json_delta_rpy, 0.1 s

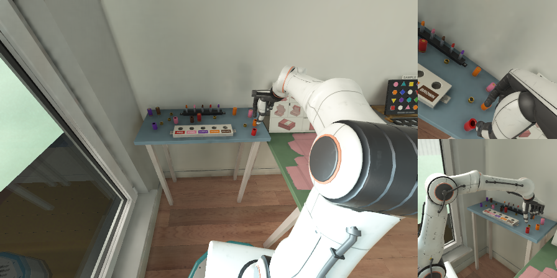R 705 4 111, 4 1 -100, 98 17 4, 22, tips 21 36 177, 22 96 178, 9 62 106, -14 57 94, -30 55 84. Base. Camera 24 167 558, 73 10 -67, 13 -99 0

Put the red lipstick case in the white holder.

{"arm": {"position": {"x": 0.0, "y": -0.3, "z": -8.4}}}
